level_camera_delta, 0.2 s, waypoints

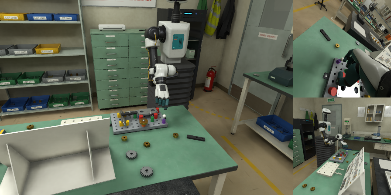R 114 529 930, 0 100 0, 10 0 -99, 23, tips 17 21 106, 16 73 108, 6 43 74, -10 40 66, -21 39 59. Base. Camera 624, 1 45 89, 100 -3 0

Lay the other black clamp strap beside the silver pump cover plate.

R500501499500501500501t500499501i500500500m500500500r500500500l500500500 B507518494
